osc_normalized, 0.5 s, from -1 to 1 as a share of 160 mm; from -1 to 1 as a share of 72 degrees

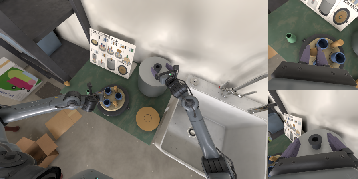R 656 6 285, 74 60 -32, 63 -78 0, 94. L 402 344 147, 55 23 -81, 39 -92 0, 24. Base. Head 20 66. Camera 216 20 860, 38 14 -91, 34 -94 0

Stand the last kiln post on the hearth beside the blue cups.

[0.000, 0.000, 0.000, 0.000, 0.000, 0.000, -1.00, 0.002, 0.001, -0.144, 0.000, 0.000, 0.000, 0.70, 0.000, 0.000, 0.000, 0.000, 0.000]
